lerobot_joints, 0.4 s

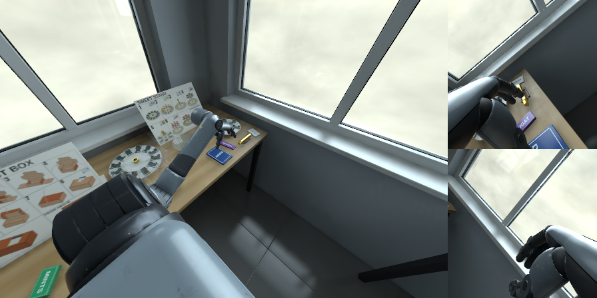R joints 45 114 -52 138 49 -19 59, 546 -253 1139, 36 13 -93, 86 35 38, 30, tips 17 24 123, 26 70 125, 6 70 124, -15 70 121. L joints 6 31 16 104 37 -75 -7, 561 453 930, 8 -2 -100, -100 5 -8, 96, tips 17 13 122, 29 -106 123, 6 -107 125, -18 -107 121. Torso joints 689. Base. Head 42 44. Camera 111 55 1448, 53 48 -69, 67 -74 0
{"right_j1.pos": 44.7, "right_j2.pos": 114.3, "right_j3.pos": -52.2, "right_j4.pos": 137.6, "right_j5.pos": 49.2, "right_j6.pos": -19.3, "right_j7.pos": 58.6, "right_grip.pos": 31, "right_thumb_x.pos": 17.2, "right_thumb_y.pos": 23.8, "right_thumb_z.pos": 123.1, "right_index_x.pos": 25.6, "right_index_y.pos": 70.3, "right_index_z.pos": 124.8, "right_middle_x.pos": 5.6, "right_middle_y.pos": 70.0, "right_middle_z.pos": 124.4, "right_ring_x.pos": -14.6, "right_ring_y.pos": 69.9, "right_ring_z.pos": 121.0, "left_j1.pos": 6.1, "left_j2.pos": 30.5, "left_j3.pos": 16.2, "left_j4.pos": 104.5, "left_j5.pos": 37.1, "left_j6.pos": -75.1, "left_j7.pos": -7.1, "left_grip.pos": 100, "left_thumb_x.pos": 16.7, "left_thumb_y.pos": 13.0, "left_thumb_z.pos": 121.8, "left_index_x.pos": 29.1, "left_index_y.pos": -106.1, "left_index_z.pos": 123.2, "left_middle_x.pos": 5.6, "left_middle_y.pos": -107.0, "left_middle_z.pos": 124.8, "left_ring_x.pos": -18.0, "left_ring_y.pos": -107.1, "left_ring_z.pos": 121.2, "t1.pos": 689.3, "forward.pos": 0.0, "left.pos": 0.0, "turn_left.pos": 0.0, "pan.pos": 42.3, "tilt.pos": 44.0}

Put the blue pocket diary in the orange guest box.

{"right_j1.pos": 44.7, "right_j2.pos": 114.2, "right_j3.pos": -52.2, "right_j4.pos": 137.6, "right_j5.pos": 49.3, "right_j6.pos": -19.3, "right_j7.pos": 58.5, "right_grip.pos": 31, "right_thumb_x.pos": 17.1, "right_thumb_y.pos": 23.1, "right_thumb_z.pos": 123.1, "right_index_x.pos": 25.9, "right_index_y.pos": 70.5, "right_index_z.pos": 125.4, "right_middle_x.pos": 5.6, "right_middle_y.pos": 69.8, "right_middle_z.pos": 124.4, "right_ring_x.pos": -15.1, "right_ring_y.pos": 69.9, "right_ring_z.pos": 121.0, "left_j1.pos": 7.9, "left_j2.pos": 31.8, "left_j3.pos": 15.7, "left_j4.pos": 91.7, "left_j5.pos": 35.5, "left_j6.pos": -69.5, "left_j7.pos": -9.3, "left_grip.pos": 100, "left_thumb_x.pos": 16.8, "left_thumb_y.pos": 13.2, "left_thumb_z.pos": 122.1, "left_index_x.pos": 29.5, "left_index_y.pos": -106.4, "left_index_z.pos": 123.9, "left_middle_x.pos": 5.6, "left_middle_y.pos": -106.9, "left_middle_z.pos": 125.1, "left_ring_x.pos": -18.4, "left_ring_y.pos": -107.0, "left_ring_z.pos": 121.3, "t1.pos": 689.3, "forward.pos": 0.0, "left.pos": 0.0, "turn_left.pos": 0.0, "pan.pos": 42.3, "tilt.pos": 44.0}
